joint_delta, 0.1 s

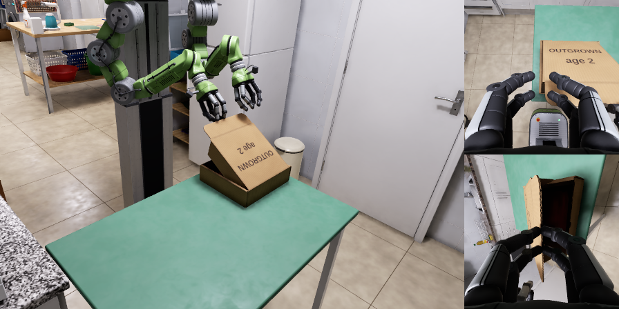R joints -38 -35 48 112 120 108 -4, 449 -46 228, 69 0 -72, -72 1 -69, 0, tips 18 -8 146, 18 5 146, -18 7 146, -18 -6 145. L joints -20 -36 72 93 29 -119 146, 492 99 259, 56 0 -83, 0 -100 -1, 22, tips 19 19 147, 18 -19 146, -18 -19 146, -18 19 147. Torso joints 828. Base. Camera 1304 -947 747, -57 67 -48, 73 68 7

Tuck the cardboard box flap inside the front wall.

R501500500500501499500500t500503499i500496498m500497499r500503499 L497560502425508498510501t500500500i500500500m500500500r500500500 B500500500
